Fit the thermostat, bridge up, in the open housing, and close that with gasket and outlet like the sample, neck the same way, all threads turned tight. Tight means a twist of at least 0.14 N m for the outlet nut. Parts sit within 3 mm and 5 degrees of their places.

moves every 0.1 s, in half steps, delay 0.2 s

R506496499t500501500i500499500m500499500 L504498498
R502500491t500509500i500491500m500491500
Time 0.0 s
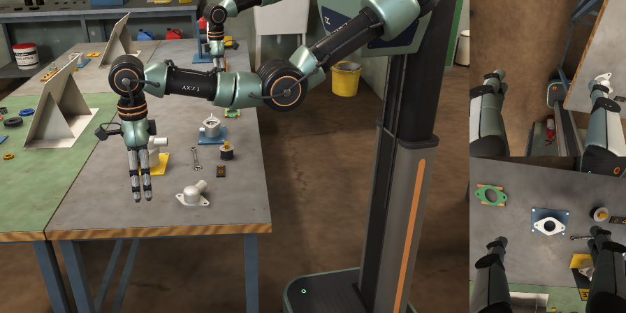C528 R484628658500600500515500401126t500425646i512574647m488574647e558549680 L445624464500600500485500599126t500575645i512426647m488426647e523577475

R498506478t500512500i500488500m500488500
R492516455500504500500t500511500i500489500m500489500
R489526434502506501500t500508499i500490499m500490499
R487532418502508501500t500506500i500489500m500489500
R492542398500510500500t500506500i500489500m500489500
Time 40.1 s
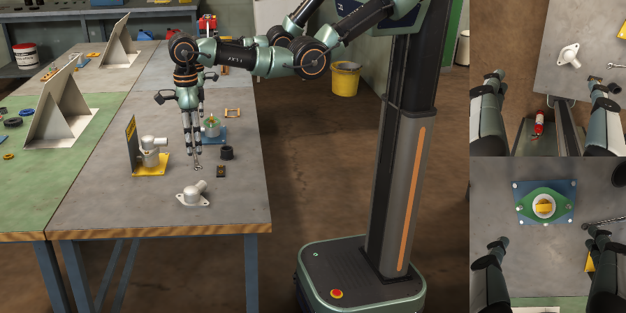C528 R462655653500600500502500400125t500428645i512570646m488570647e542595660 L468624515500600500483500599126t500575645i512426647m488426647e546577528

hold
R503498500
B501503503
B504510511
B508521524
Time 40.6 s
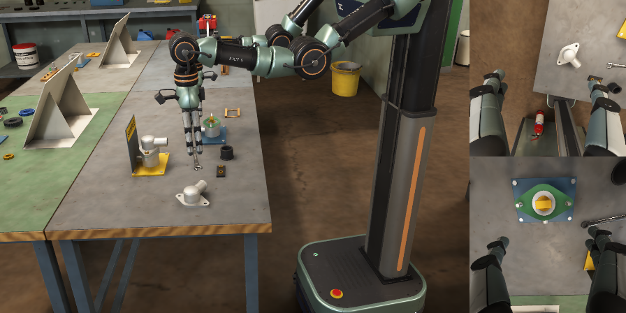C528 R462655653500600500502500400125t500428645i512570646m488570647e542595660 L469624514500600500483500599126t500575645i512426647m488426647e547577528

B512532536
B516543548
B519551558
B520558566
B521563570
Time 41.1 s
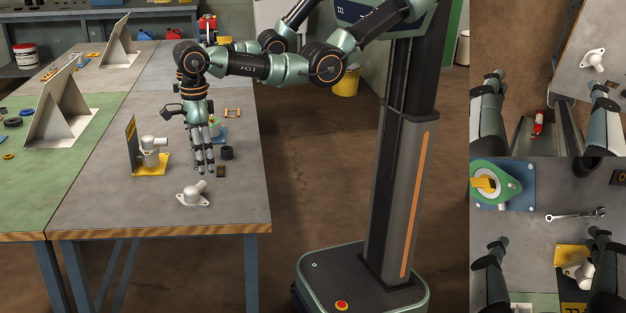C528 R453655612500600499516499401125t500428645i512570646m488570647e531595630 L479624476500600500469500595126t500575645i512426647m488426647e554577500

B522567575
B522566575
B521563572
B521561570
B519554562
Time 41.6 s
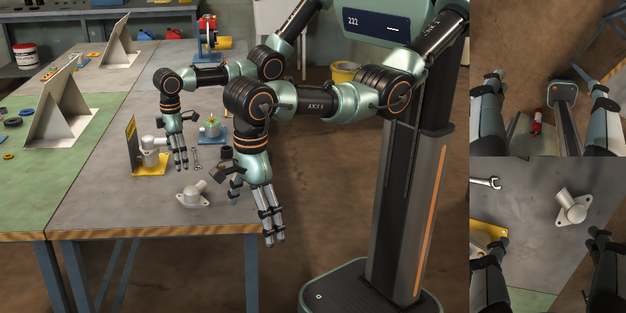C528 R454655527500600500543500409125t500428645i512570646m488570647e524595572 L517624403500600500444500583126t500575645i512426647m488426647e579577452

B516546553
B514537542
B510527530
B506515518
hold
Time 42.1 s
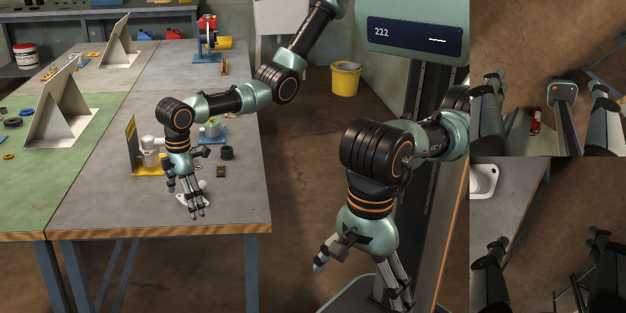C528 R464655482500600500556500417125t500428645i512570646m488570647e527595533 L545624369500600501432499574126t500575645i512426647m488426647e603577424

hold
hold
hold
hold
hold
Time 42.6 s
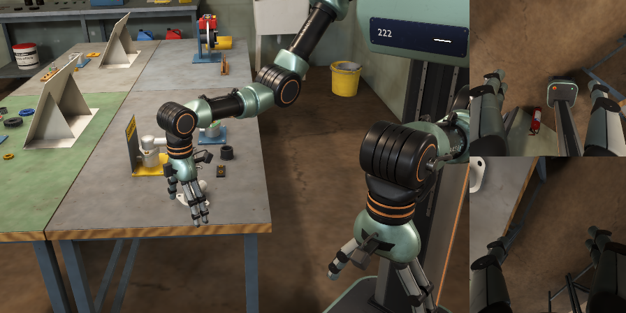C528 R464655481500600500557500418125t500428645i512570646m488570647e528595530 L546623369500600500431500573126t500575645i512426647m488426647e604577422

hold
hold
hold
hold
R502498517500498500500t500505500i500496500m500498499
